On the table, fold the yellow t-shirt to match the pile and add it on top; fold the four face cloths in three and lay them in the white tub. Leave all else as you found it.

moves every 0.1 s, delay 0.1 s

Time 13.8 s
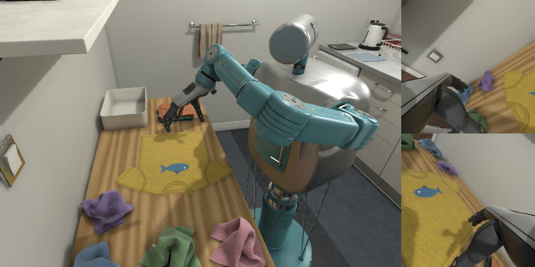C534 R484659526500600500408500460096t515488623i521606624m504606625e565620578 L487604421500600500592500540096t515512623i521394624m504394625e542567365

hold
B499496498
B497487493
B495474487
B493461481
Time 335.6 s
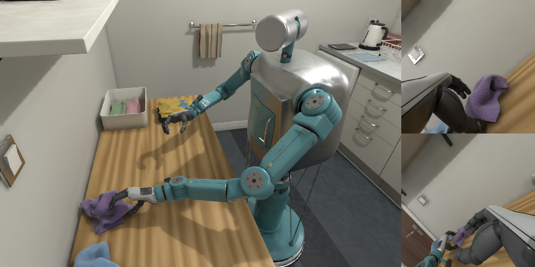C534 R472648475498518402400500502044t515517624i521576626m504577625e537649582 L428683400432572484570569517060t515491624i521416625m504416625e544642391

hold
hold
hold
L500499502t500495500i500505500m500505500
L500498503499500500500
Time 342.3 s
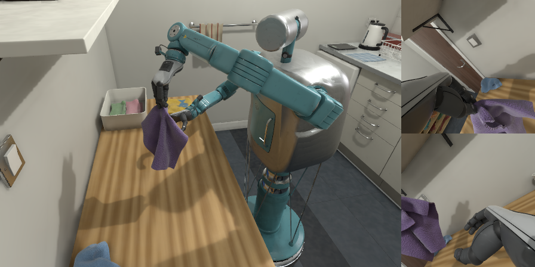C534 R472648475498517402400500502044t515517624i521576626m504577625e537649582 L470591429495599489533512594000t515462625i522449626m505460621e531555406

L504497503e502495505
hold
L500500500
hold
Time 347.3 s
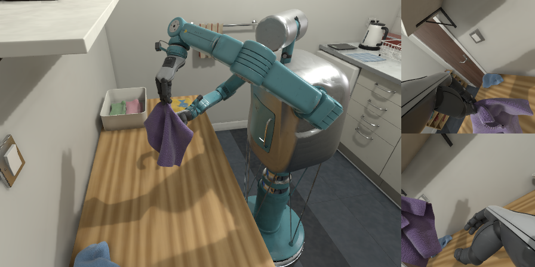C534 R472648475498516401400500502044t515517624i521576626m504577625e537649582 L472590430497600492529509595000t515462625i522449626m505460621e533552408

R499498493495496499500 L501491499500512500500e513485494
R498498492494495500500 L501491499500512500500e513487493
R497498493494495500500 L501491498500512500500e511490491
R498498493494495499500 L501491499500513500500
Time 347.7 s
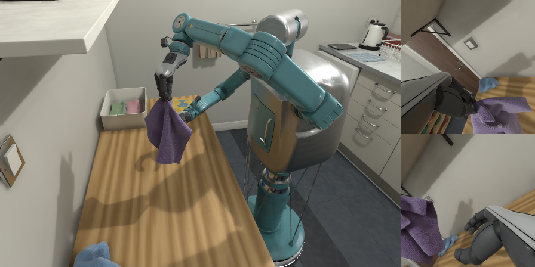C534 R471647472504509401400501496044t515517624i521576626m504577625e534649581 L472586430496600492544509589000t515462625i522449626m505460621e538546406

R499498493494495499500 L501491499500513500500
R498498492494496499500 L500492499500513500500
R498498492494496499500 L500492499501513500500
R499499492494495500500 L501492498501513500500
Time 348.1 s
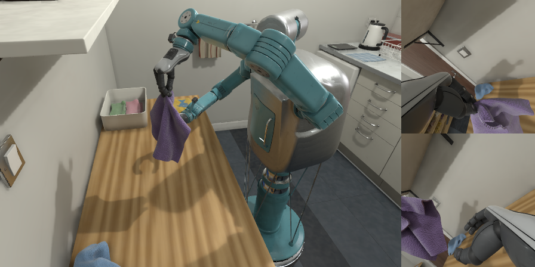C534 R471645469511500401401501489044t515517624i521576626m504577625e530647579 L472582430495600493561509579000t515462625i522449626m505460621e541545400

R498498492494495500500 L501492498500513500500
R498498492494495499500 L500492499500513500500
R499498493495496499500 L500492499500513500500
R499498492495496499500 L500493499500513500500
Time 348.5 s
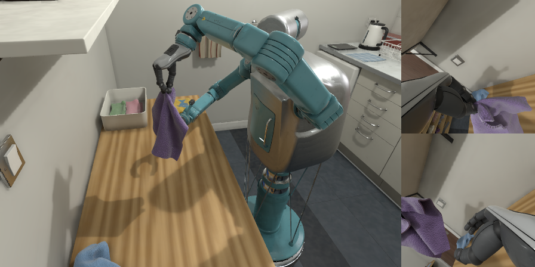C534 R470644466518491402402500482044t515517624i521576626m504577625e525646576 L473579429493600494575509566000t515462625i522449626m505460621e544545395

R499498491495495498500 L501493499500513500500e507499490
R498498491495495498500 L500493499500513500500
R498498491495496498500 L500493499500513500500
R499499491495496499500 L500494499500513500500e501507488
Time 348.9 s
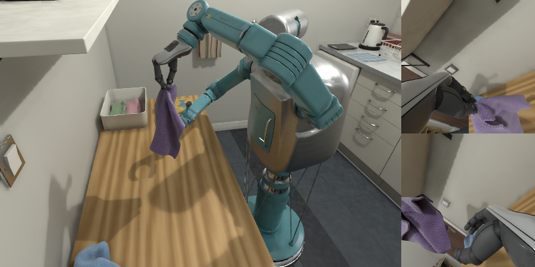C534 R470643462525483405403501475044t515517624i521576626m504577625e521645573 L473576429492600495586509550000t515462625i522449626m505460621e547545390

R499499491494495499500 L501494499500513500500i495530483
R499499491495495498500 L500494499501513500500
R499498490495496498500 L500494499501513500500
R499498490495496498500 L500494498500512500500
